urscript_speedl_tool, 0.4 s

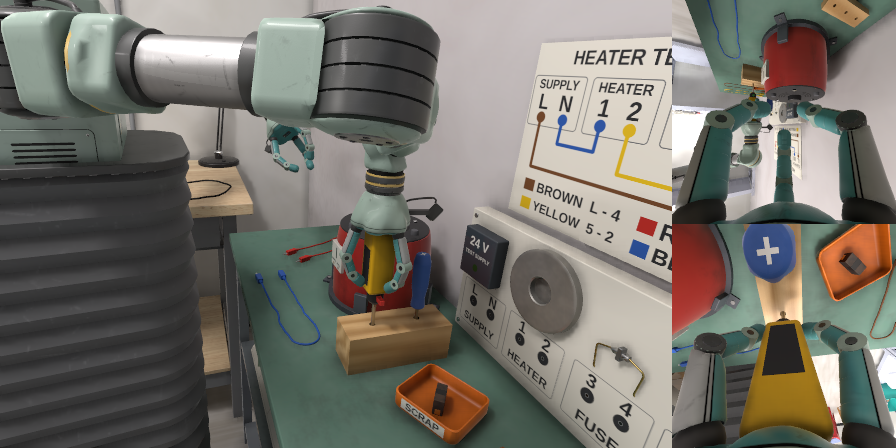R 79 321 605, -2 100 -3, -33 -3 -94, 40, tips 0 -30 146, 27 13 146, -21 11 146. L -66 214 978, 52 64 -56, 42 39 82, 35, tips 0 26 146, 22 -13 147, -22 -13 146. Base. Camera 481, 2 35 94, 100 -5 0

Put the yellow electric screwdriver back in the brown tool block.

speedl(in_tool([0.001, 0.001, 0.032, 0.00, 0.00, 0.00]), a=5) # right
rq_move(210) # right
set_thumb([0.000, 0.000, 0.000]) # right
set_index([0.000, 0.000, 0.000]) # right
set_middle([0.000, 0.000, 0.000]) # right
speedl(in_tool([0.000, -0.001, 0.000, 0.00, 0.00, 0.00]), a=5) # left
rq_move(191) # left
set_thumb([0.000, 0.000, 0.000]) # left
set_index([0.000, 0.000, 0.000]) # left
set_middle([0.000, 0.000, 0.000]) # left
set_base([0.000, 0.000, 0.000])
